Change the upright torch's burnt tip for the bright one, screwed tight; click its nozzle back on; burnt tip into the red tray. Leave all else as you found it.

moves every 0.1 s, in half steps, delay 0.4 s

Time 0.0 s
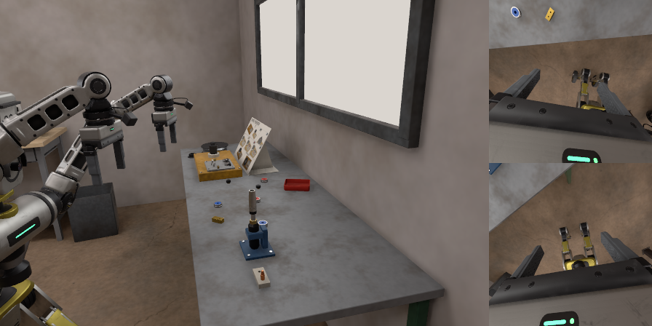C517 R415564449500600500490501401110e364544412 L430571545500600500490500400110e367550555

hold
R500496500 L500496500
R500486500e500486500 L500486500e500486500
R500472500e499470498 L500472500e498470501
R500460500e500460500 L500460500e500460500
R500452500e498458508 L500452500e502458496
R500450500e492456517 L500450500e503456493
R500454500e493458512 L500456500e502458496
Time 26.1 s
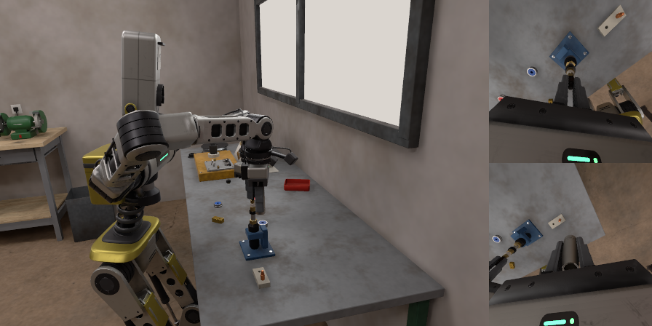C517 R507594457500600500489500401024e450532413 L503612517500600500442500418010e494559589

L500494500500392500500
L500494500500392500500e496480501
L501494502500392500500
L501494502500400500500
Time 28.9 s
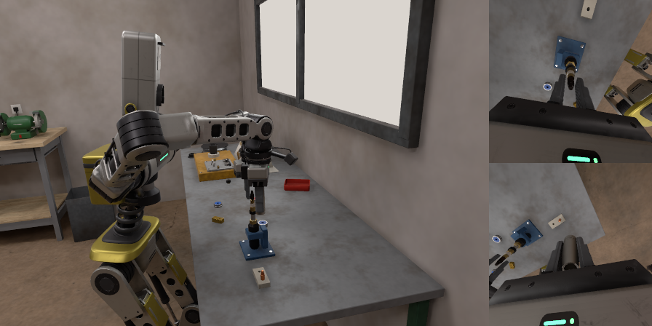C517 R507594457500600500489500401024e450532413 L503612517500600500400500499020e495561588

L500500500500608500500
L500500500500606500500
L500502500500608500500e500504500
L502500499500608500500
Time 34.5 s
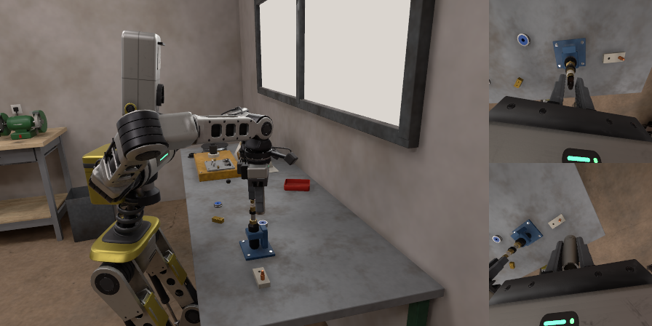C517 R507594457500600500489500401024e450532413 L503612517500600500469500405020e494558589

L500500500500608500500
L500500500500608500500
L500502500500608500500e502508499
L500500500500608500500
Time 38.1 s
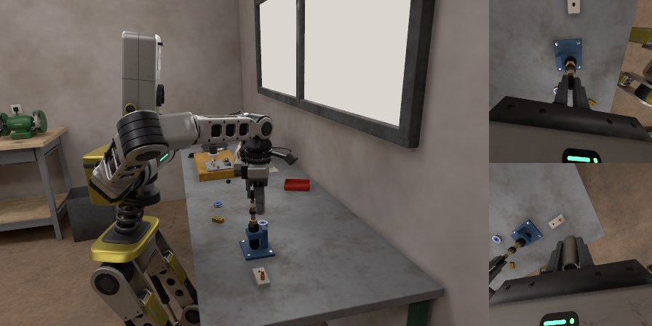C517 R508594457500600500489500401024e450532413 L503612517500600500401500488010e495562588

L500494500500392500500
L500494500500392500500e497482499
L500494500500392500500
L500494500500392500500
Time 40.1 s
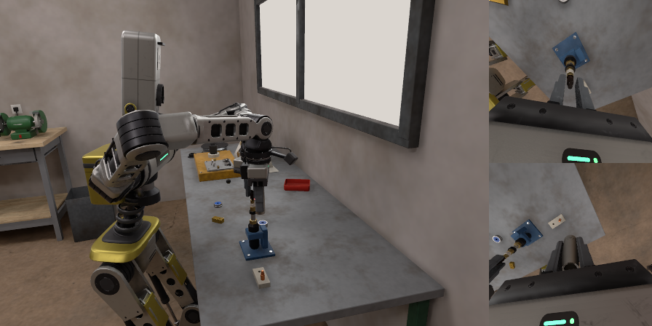C517 R508594457500600500489500401024e450532413 L503611517500600499578500437020e493554589

L500500500501608502500
L501502502501608502500e503510501
L500502500500608500500
L500500500500608500500
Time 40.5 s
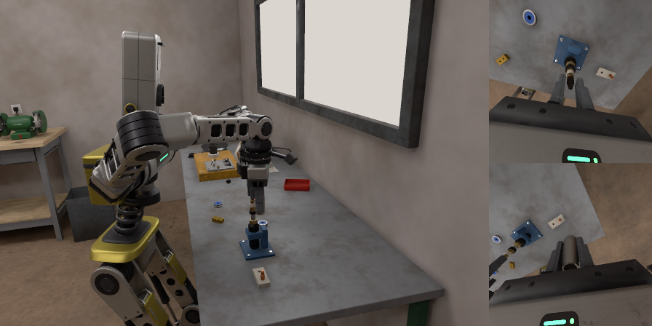C517 R507594457500600500489500401024e450532413 L503611517500600500510500400020e494556588

L500500500500608500500
L500500500500608500500e501508502
L498500501500608500500
L500500500500608500500
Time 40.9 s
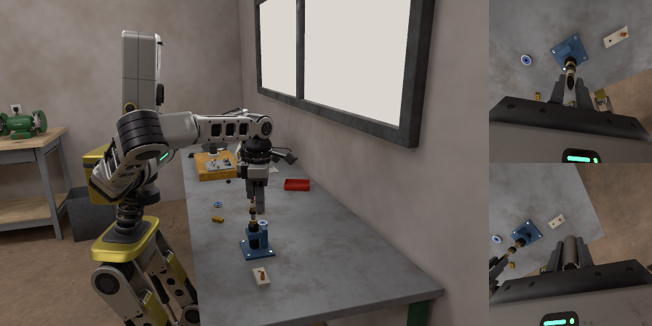C517 R507594457500600500489500401024e450532413 L503612517500600500433500426020e494559588

L500500500500608500500e501504497
L500500500500608500500
L500500500500608500500
L500500500500608500500
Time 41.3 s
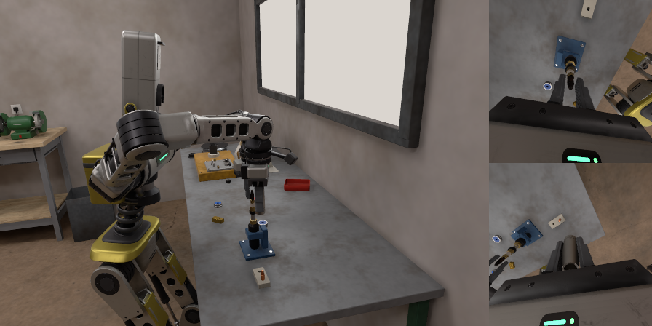C517 R507594457500600500489500401024e450532413 L503612517500600500400500499020e495562588

L500500500500608500500e501508502
L499500498499608498500
L500500500499608498500
L500500500500606500500e500502500
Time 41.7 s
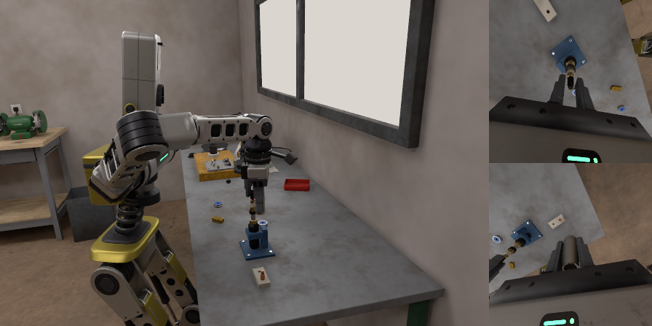C517 R507594457500600500489500401024e450532413 L503612517500600500432500573020e495564588

L500500500500606500500
L500500500500608500500
L500500500500608500500
L500500500500600500500
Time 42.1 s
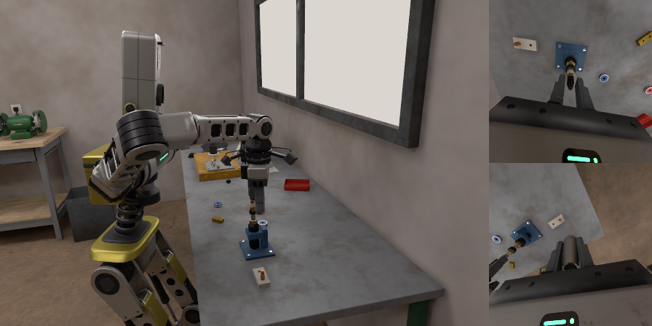C517 R508594457500600500489500401024e450532413 L503612517500600500508500600020e495565588

L500500500500562500500e499498503
L500500500500522500480
L500500500500502500500
L500500500500492500500
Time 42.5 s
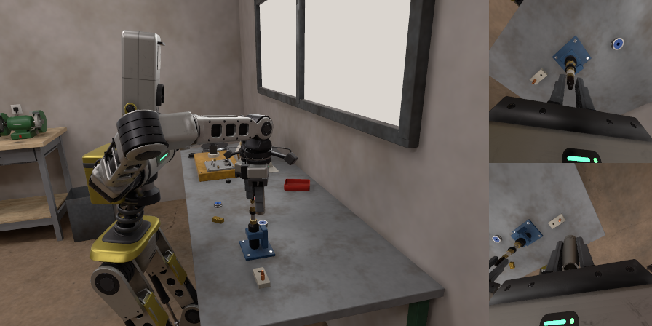C517 R507594457500600500489500401024e450532413 L503612517500600500577500563020e495567588

L500500500500476500500
L500500500500456500500
L500500500500428500500
L500500500500404500500
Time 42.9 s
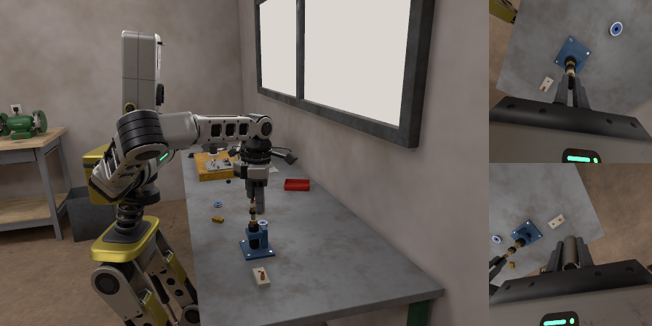C517 R507594457500600500489500401024e450532413 L503612517500600500582500557010e495566588

L500500500500394500500e498488501
L500500500500392500500
L500500500500392500500
L500498500500392500500
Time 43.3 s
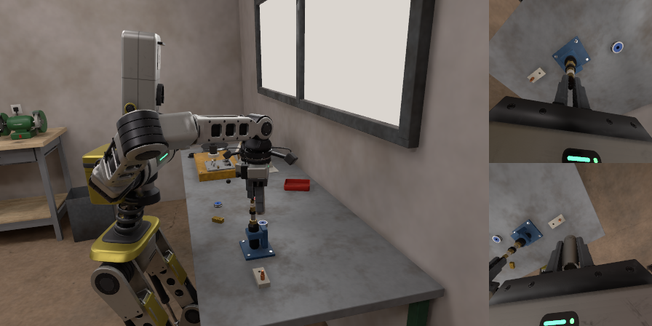C517 R507594457500600500489500401024e450532413 L503612517500600500542500591010e495566588

L500498500500392500500e498488501
L500498500500392500500
L500498500500392500500
L500498500500392500500
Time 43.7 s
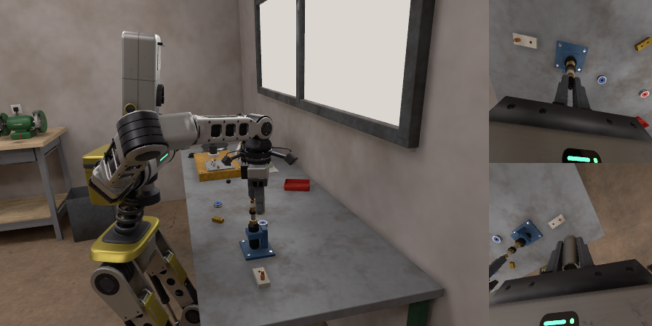C517 R507594457500600500489500401024e450532413 L503611517500600500462500592010e495564588

L500498500500392500500e498486501
L500498500500394500500
L500498500500392500500
L500496500500392500500
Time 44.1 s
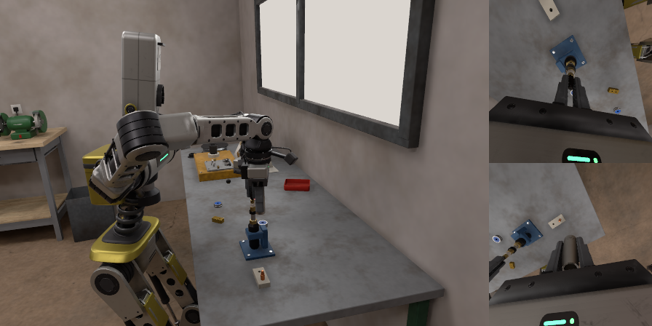C517 R508594457500600500489500401024e450532413 L503611517500600500406500534010e495563588

L500496500500392500500e497484499
L500496500500392500500
L500496500500392500500
L500496500500392500500
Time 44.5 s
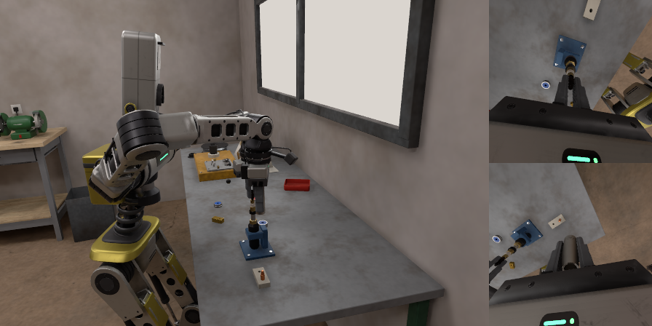C517 R508594457500600500489500401024e450532413 L503611517500600500411500454010e494560588

L500496500500392500500e496480501
L500496500500392500500
L500496500500392500500
L500494500500400500500
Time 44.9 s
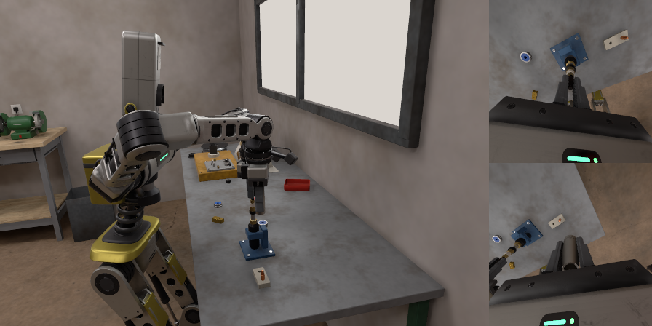C517 R508594457500600500489500401024e450532413 L503611517500600500474500403010e494558588

L500498500500438500500
hold
L500502500500498500500
hold
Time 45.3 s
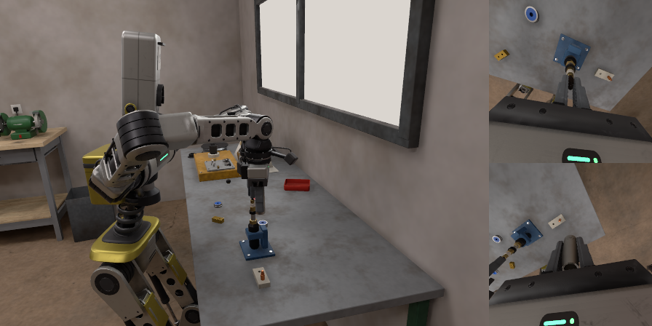C517 R507594457500600500489500401024e450532413 L503611517500600500552500415010e493555588

hold
hold
L498500501
hold
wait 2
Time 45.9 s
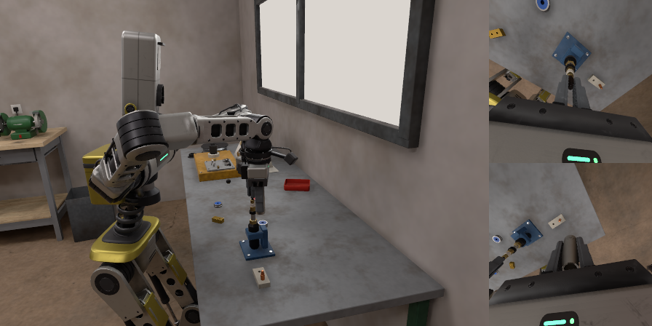C517 R507594457500600500489500401024e450532413 L503611517500600500559500420010e493554588

L500490500
L501478502
L506470513502500499500
L512472533502500496500
L525486558504500495500e484490547
L535504580506500494500e478496563
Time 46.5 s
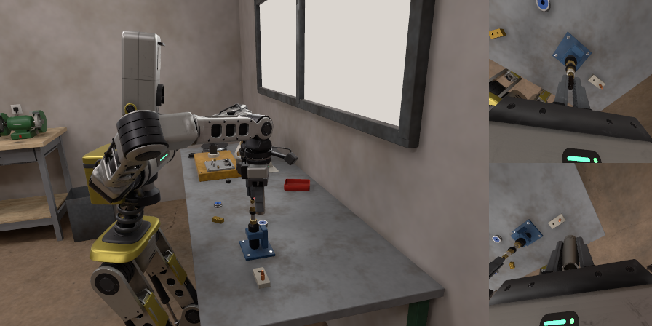C517 R508594457500600500489500401024e450532413 L503609517500600500559500420010e493554589

L538512592506500491500e475508570
L540514596506500491500e472516570
L542516597506500491500e469516565
L542516597506500491500e465514562
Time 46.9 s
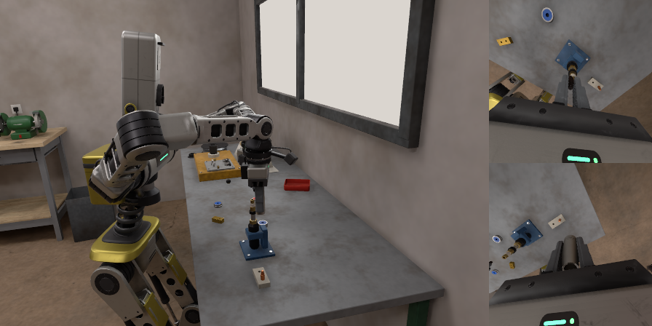C517 R507594457500600500489500401024e450532413 L507605526503600502559500420010e489552598

L540516596506500491500
L540516596508500490500
L542516597508500490500
L542516597506500491500
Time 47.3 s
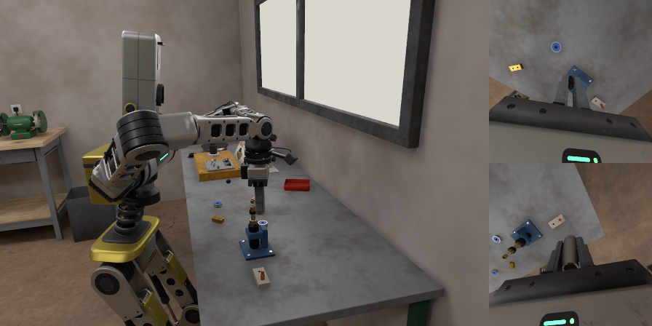C517 R507594457500600500489500401024e450532413 L516609548510599506559499420010e482555613

L540516596506500491500
L540516596506500491500e465510533
L540516596506500491500e467510530
L540514596506500491500e471510525
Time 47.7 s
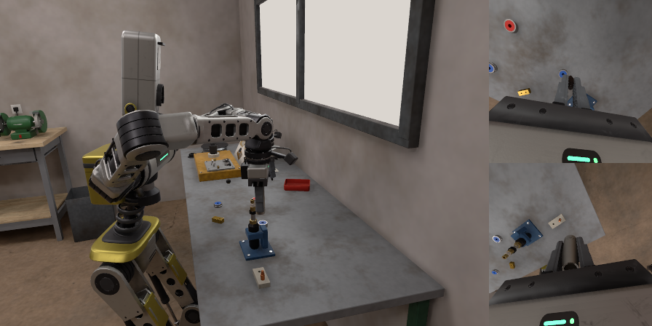C517 R507594457500600500489500401024e450532413 L525612570516598510559499419010e474560624

L540516596506500491500
L543516596508502490500
L542516597508502490500
L540514596505500489500
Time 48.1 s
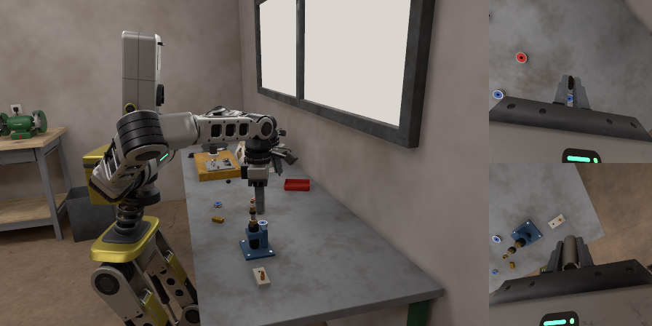C517 R507594457500600500489500401024e450532413 L534616591523596514559498419010e467562631

L540514596505500489500
L540516596506500491500
L541518593506500491500e502504499
L541522593506500491500e507506496
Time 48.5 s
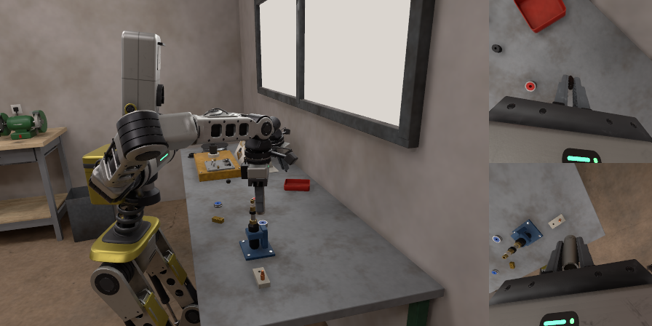C517 R507594457500600500489500401024e450532413 L544620613529594519558498419010e462566635

L540530591507500488500e513514494
L539542587507500488500e515520490
L535554577507500488500e523522484
L532564565507500488500
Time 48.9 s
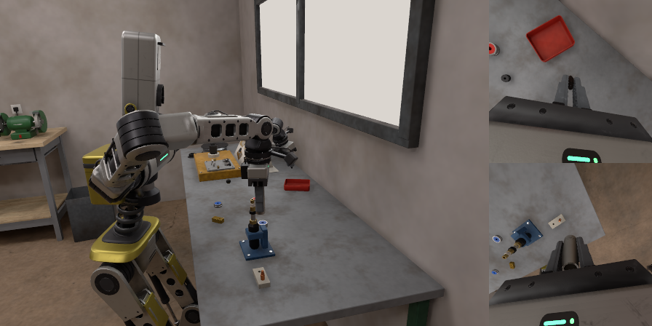C517 R508594457500600500489500401024e450532413 L553623634536591523558498418010e463568635

L525564548506500491500
L518560534504500492500
L511548519504500492500
L506534508
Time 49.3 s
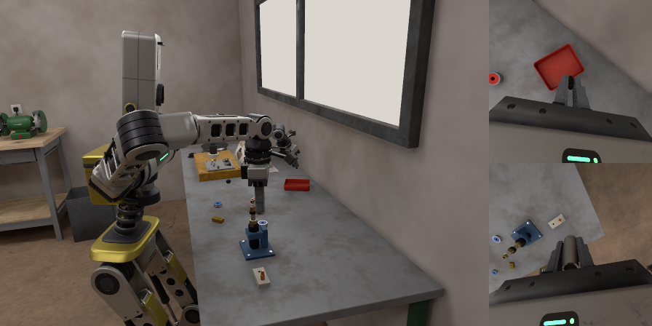C517 R507594457500600500489500401024e450532413 L561634653542586527558497418010e468573631

L503518501
hold
hold
hold
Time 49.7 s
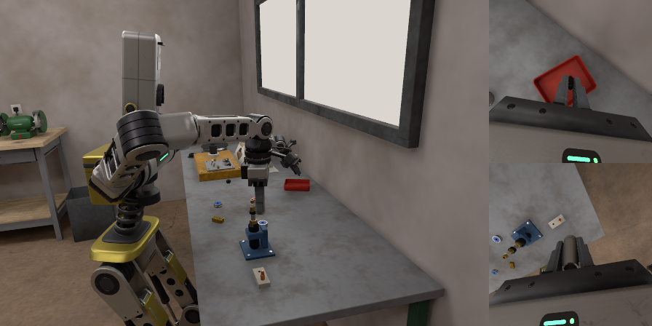C517 R508594457500600500489500401024e450532413 L564646661547583530557497418010e471579628

L500514500
L500528500
L502536499
L502538499
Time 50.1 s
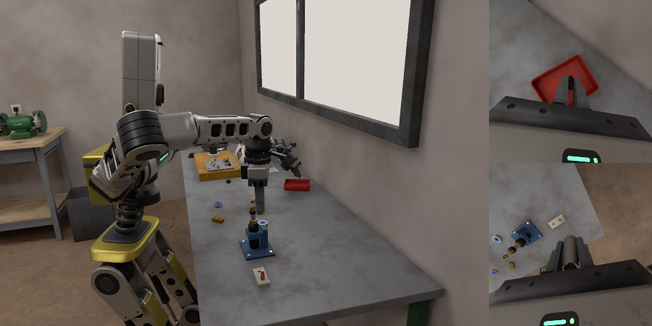C517 R507594457500600500489500401024e450532413 L564647660547583530557497418010e471579628

L500536500
L500528500499502498512
L499514498
hold
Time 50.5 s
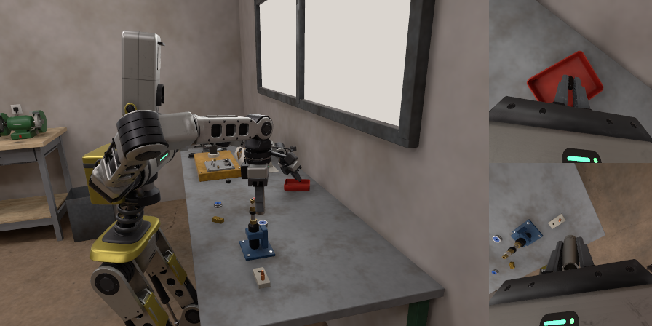C517 R507594457500600500489500401024e450532413 L564655660547583530557497418010e473584625

L500500500
hold
hold
hold
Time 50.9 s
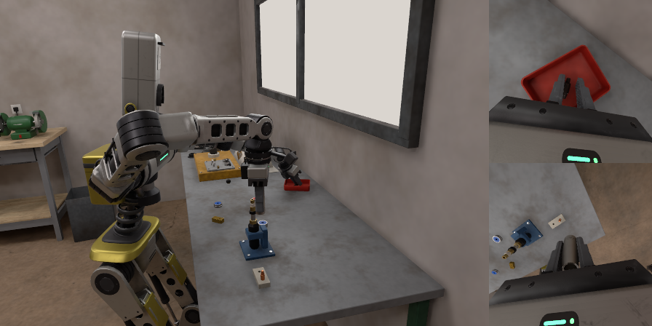C517 R507594457500600500489500401024e450532413 L564658660548583529557496418022e474586624

L495484496501500502500
L490466492499502503500
L483448485498502504500
L477436472497504507500e466452535
L474436447498506508500e465450531
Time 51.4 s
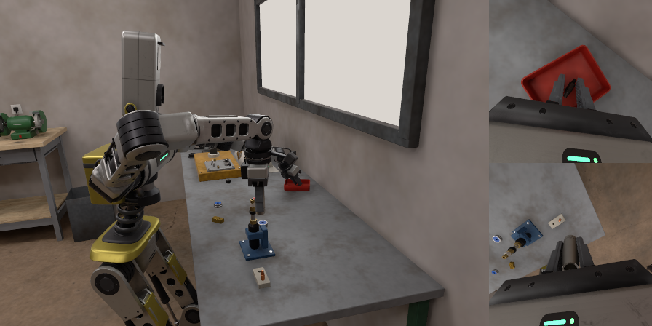C517 R508594457500600500489500401024e450532413 L564658660548583529557497418022e473585625

R499498498 L473444424497506509500
R495500486 L473454410497506509500
R492500470e484518477 L473462403497506509500
R488500453e478530464 L475466399497506509500
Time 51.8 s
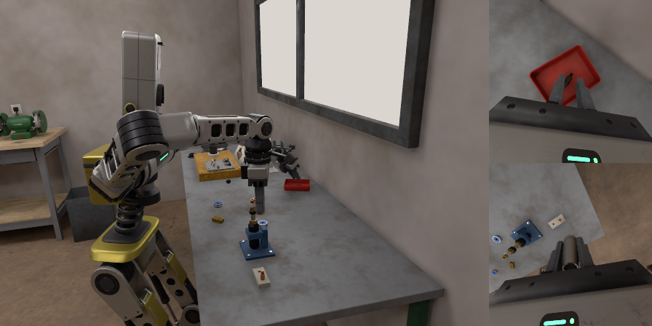C517 R507594457500600500489500401024e450532413 L560646655545585527555498416022e466575632

R485500438e469526461 L475466399495506511500
R483500432 L475466399495506511500
R482498430e464530461 L473466400497506509500
R481498429e464538461 L473468400497506509500
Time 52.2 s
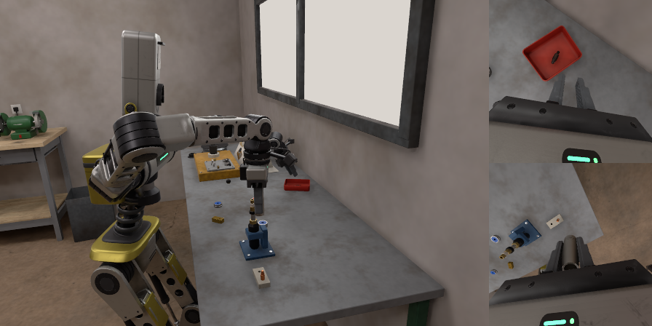C517 R506594452500600500489500401024e447535408 L554636635541588524551500414022e462571635

R481500429 L475468399496506508500
R481502429 L475466399496506508500e529476475
R482500430 L473466400497506509500
R483498432 L474466401497506509500
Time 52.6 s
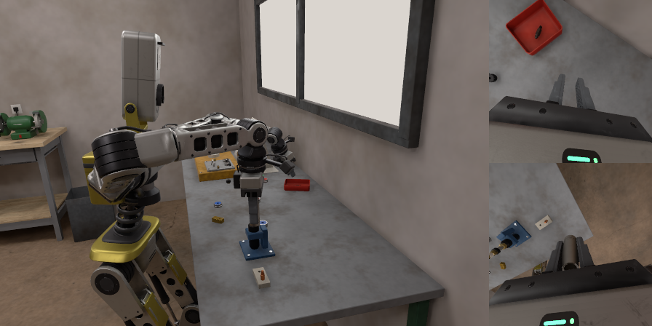C517 R502594437500600500489500401024e439542399 L548628613536591520547501412022e465568633

R485498438e470514484 L476466400497506509500
R488500453 L474466401497506509500
R492500470 L473466400497506509500
R495500486 L474470401497506509500
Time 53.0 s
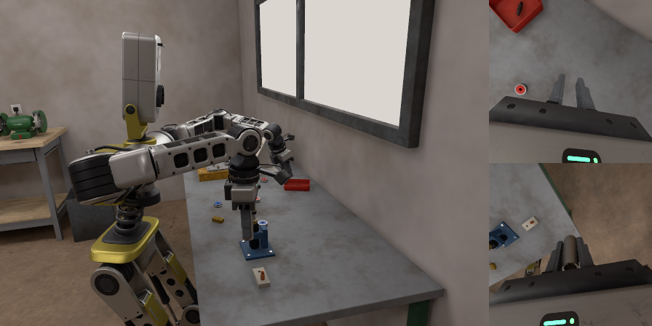C517 R498594421500600500489500401024e430549394 L542621590531594516543501410022e471563627

R499498496 L474470401496506508500
L473472400494506509500e536478442
L472476398497506509508e534476436
L472480398497506509500e534482429
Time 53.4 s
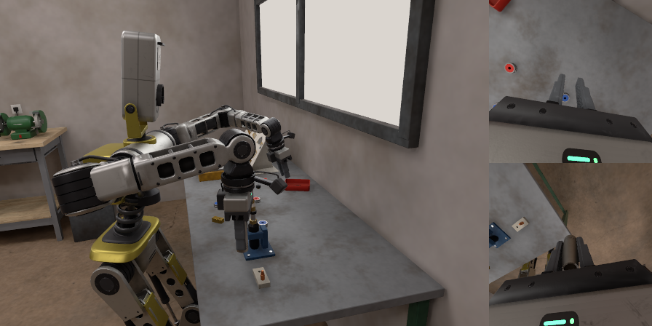C517 R496594412500600500489500401024e427550392 L537614571526596513539502408022e478559620

L471484396497506509500e530488429
L469488398496506508500e528490423
L469494398496506508500e524494421
L471496396496506508500e520498419
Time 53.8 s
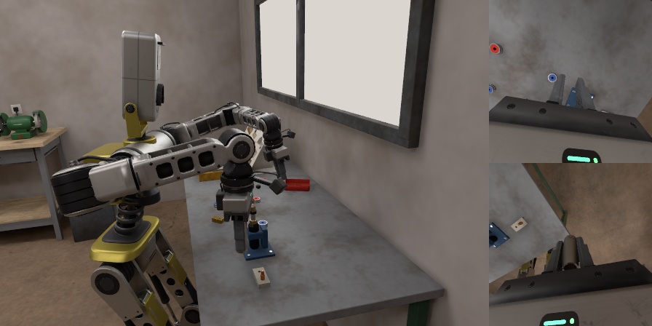C517 R495594411500600500489500401024e427550392 L530607546519598509534502406022e488554603

L471498396496506508500e515500415
L469500398497506509500e509502414
L469502398496506508500e504502410
L469512398496506508500
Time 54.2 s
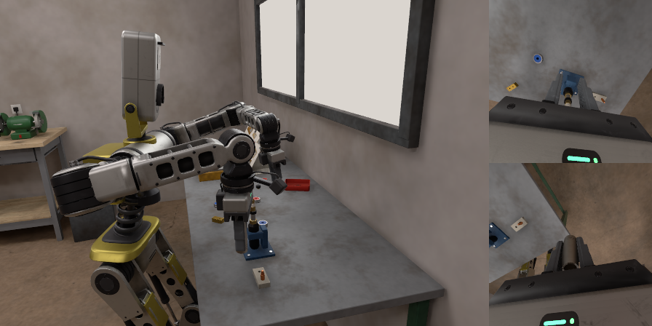C517 R495594412500600500489500401024e427550392 L524605523513599506530502404030e493552585

L471522399497508509500
L472538405497508509500
L473554414496506508500
L479572430
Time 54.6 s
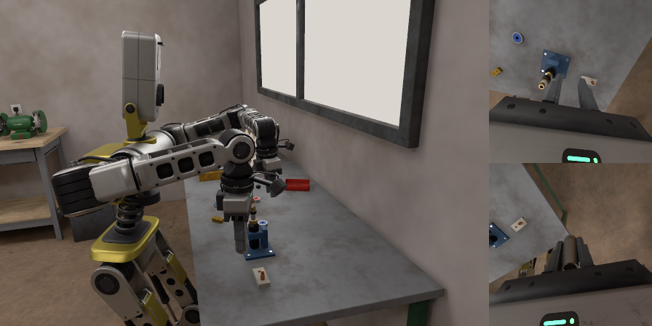C517 R495594411500600500489500401024e427550392 L517605499506600503525501403030e494553565

L486586444e487546448
L492596460e488546457
L494598473
L496590483
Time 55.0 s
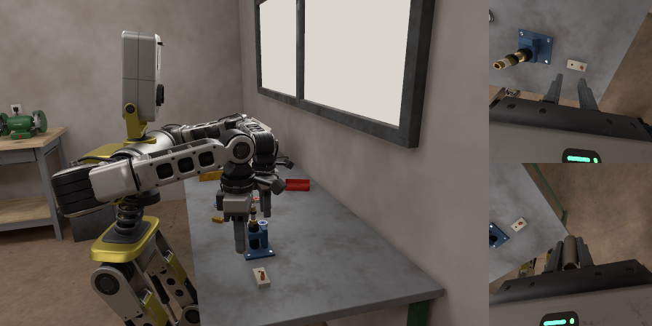C517 R495594411500600500489500401024e427550392 L510615479499600501520501402030e492562547

L497576488
L497554492
L499534496
L499516498
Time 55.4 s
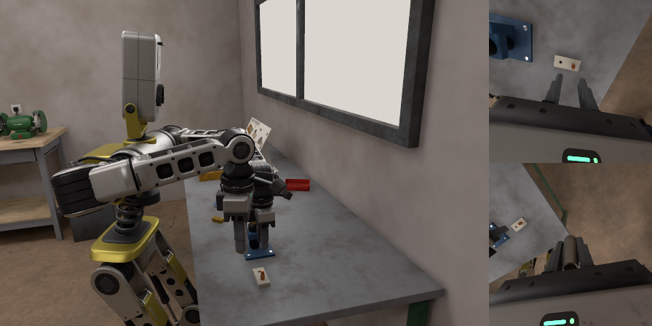C517 R495594411500600500489500401024e427550392 L508636471499600501520501402030e489573539

L500506500
hold
hold
L500500500
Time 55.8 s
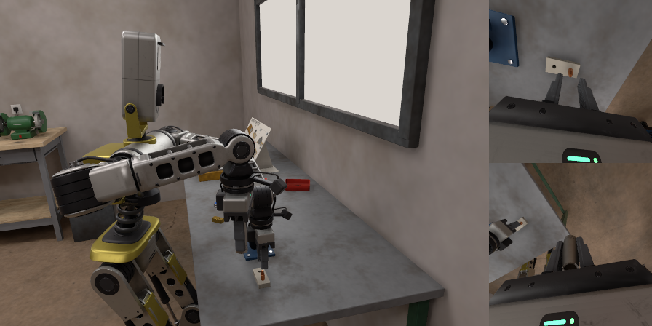C517 R495594411500600500489500401024e427550392 L508647469500600501520501402030e488578537

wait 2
L500512500500502500492
L500526500
L497536499498504501500
L497540499498506501500
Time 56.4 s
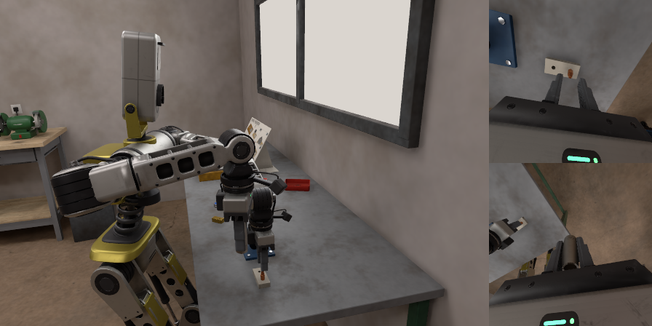C517 R495594411500600500489500401024e427550392 L508647469500600500520500402030e488578537

L498536501499504498500e497512495
L500524500
L500512500500502500500
hold
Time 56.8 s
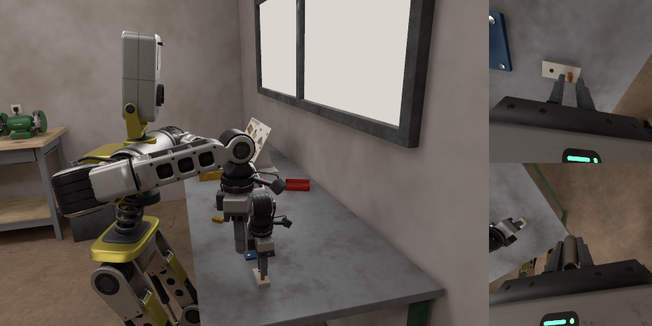C517 R495594411500600500489500401024e427550392 L508655469499600500517500402022e487583536

hold
L500500500500500500478
hold
hold
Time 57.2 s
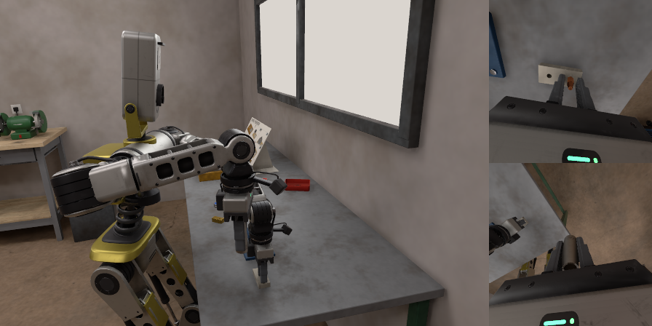C517 R495594411500600500489500401024e427550392 L508658469500600500516500401022e487584536

hold
hold
hold
L500486500
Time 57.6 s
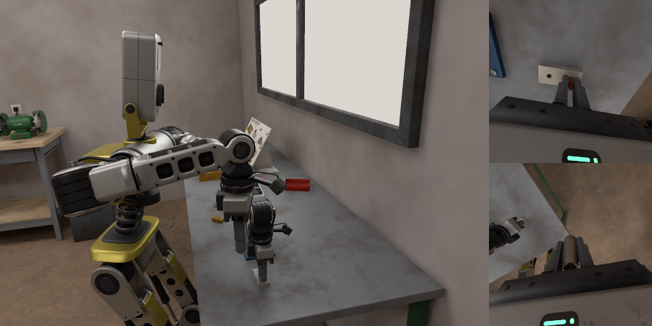C517 R495594411500600500489500401024e427550392 L508658469500600500516500401010e487584536

L500472500
L501460502
L501450502500498500500
L499434503500488500500
L498416504500476500500
Re500498500 L498404508500470500500e507442514
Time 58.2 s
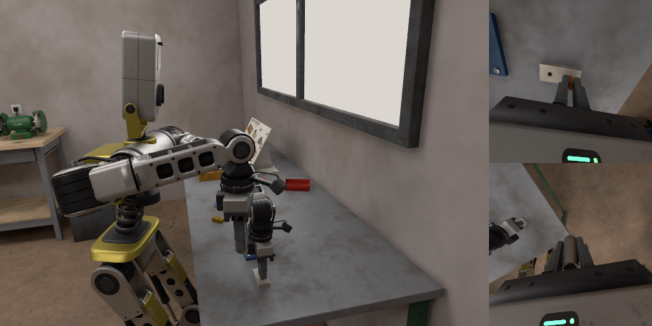C517 R495594411500600500489500401024e427550392 L508654469500600500516500401010e488581537

L498398508501466502500e504438517
L498400511501464502500e502442513
R499500503 L498408516500464500500
R504500517 L498418526500464500500
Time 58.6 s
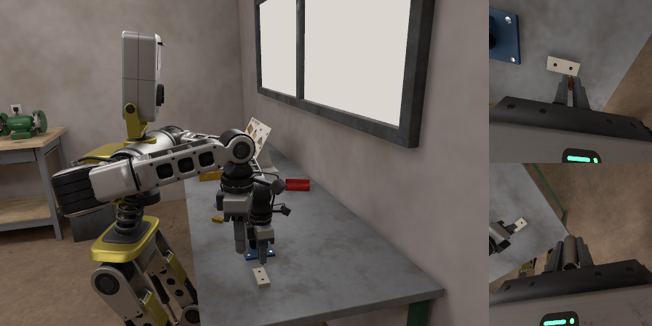C517 R495594411500600500489500401024e427550392 L508640470500600499525499403010e490574539

R510500532 L496430537501466502500
R514500553 L495444549501466502500
R518498570 L495456561500464500500
R523498584 L493468575500464500500e511470577
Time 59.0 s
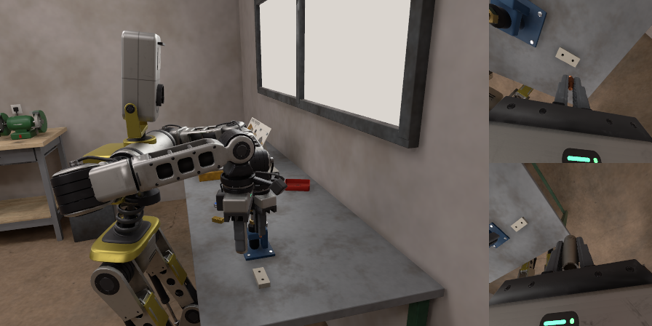C517 R495594412500600500489500401024e428550392 L507616473501600499553499415010e491559545

R525498594 L491480586500464500500
R526500599e555464542 L489492594501464502500
R524500597e553466546 L491500598501466502500
R522498586e549474544 L491506590501470502500
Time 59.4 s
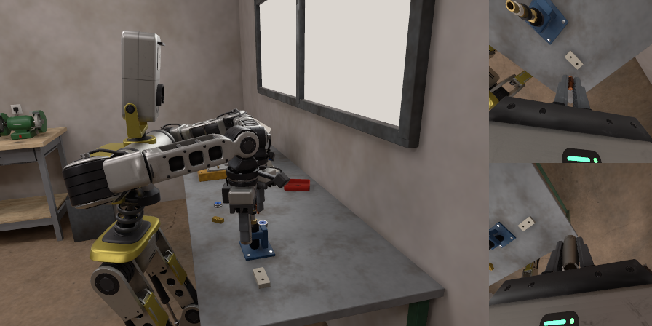C517 R499594425500600500489500401024e435545396 L506604485501600499574499433010e493552559

R518500570e542484537 L493506575501476502500
R514500549e529488529 L494504552501482502500
R510500532 L495504532500488500500
R506498515 L498502516
